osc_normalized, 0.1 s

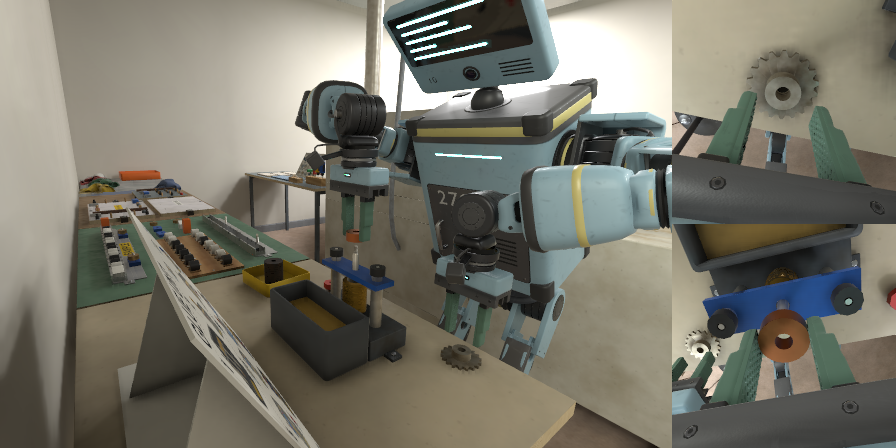R 472 -3 202, 0 0 -100, 1 -100 0, 37. L 376 179 52, 1 -2 -100, 2 -100 2, 44. Base. Camera 874 472 369, -58 -78 -24, -80 59 2

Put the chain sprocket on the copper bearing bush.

[0.001, 0.002, 0.000, 0.000, 0.000, 0.000, 0.47, 0.000, 0.000, 0.000, 0.000, 0.000, 0.000, 0.20, 0.000, 0.000, 0.000]
